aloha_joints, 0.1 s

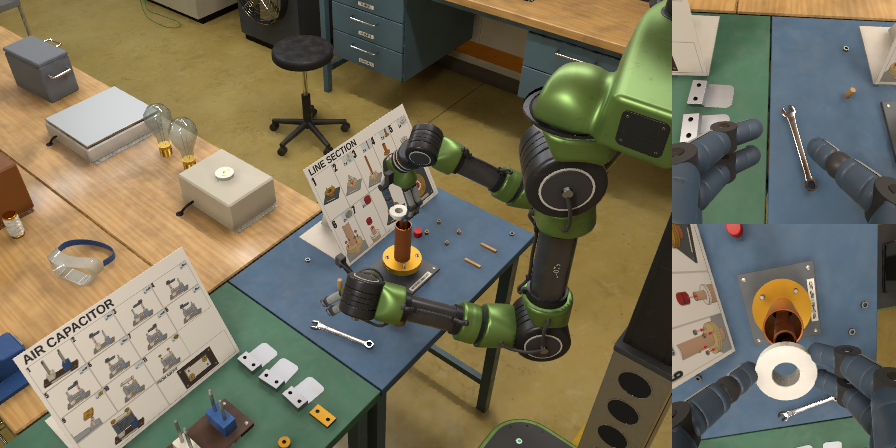R joints -33 16 101 -23 -84 -146, 535 26 1115, -2 1 -100, -100 9 2, 38, tips 0 -28 145, 12 26 146, -12 29 146. L joints 36 -10 116 56 -102 49, 472 321 1083, 64 -6 -77, -9 -100 0, 34, tips 0 27 145, 12 -25 147, -12 -25 146. Torso joints 830. Base. Camera -233 1056 2200, 52 -54 -66, -74 -67 -4
[0.623, -0.175, 2.027, 0.974, -1.777, 0.852, 0.27, 0.000, 0.027, 0.145, 0.012, -0.025, 0.147, -0.012, -0.025, 0.146, -0.574, 0.271, 1.763, -0.395, -1.471, -2.552, 0.30, 0.000, -0.028, 0.145, 0.012, 0.026, 0.146, -0.012, 0.029, 0.146, 0.830, 0.000, 0.000, 0.000]

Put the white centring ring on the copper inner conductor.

[0.624, -0.175, 2.027, 0.974, -1.778, 0.852, 0.28, 0.000, 0.027, 0.145, 0.012, -0.025, 0.146, -0.012, -0.025, 0.147, -0.551, 0.244, 1.800, -0.385, -1.467, -2.574, 0.18, 0.000, -0.013, 0.140, 0.012, 0.015, 0.143, -0.012, 0.016, 0.143, 0.830, 0.000, 0.000, 0.000]
